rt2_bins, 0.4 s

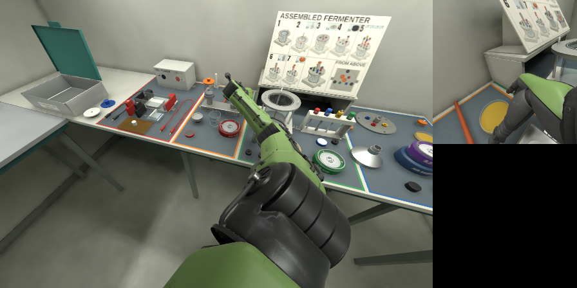R 491 -731 49, 55 -41 -72, -60 -80 0, 70, tips 15 -12 123, 15 102 125, 6 44 74, -10 40 67. Base. Camera 101 -60 517, 43 -50 -75, -76 -65 0

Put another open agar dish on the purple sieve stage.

0 135 120 122 128 128 137 68 128 128 128 128 128 128 128 128 128 128 128 128 128 128 128
